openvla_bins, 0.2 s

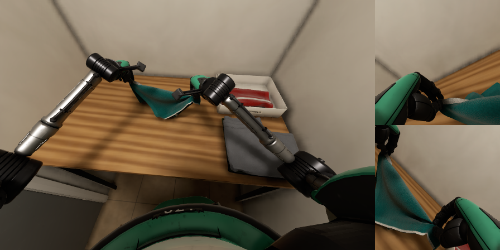R 28 -121 528, -8 32 94, -19 -94 30, 2, tips 13 44 122, 19 61 125, 4 61 126, -13 55 122, -28 55 109. L -263 -205 583, -7 31 95, 18 94 -30, 0, tips 15 -46 122, 21 -59 126, 5 -55 125, -13 -50 121, -28 -52 109. Base. Head -7 49. Camera 527, 1 -59 -81

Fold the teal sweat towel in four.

125 147 129 118 130 125 0 128 128 128 128 128 128 128 128 128 128 128 128 128 128 128 125 146 131 120 128 125 0 128 128 128 128 128 128 128 128 128 128 128 128 128 128 128 128 128 128 128 128
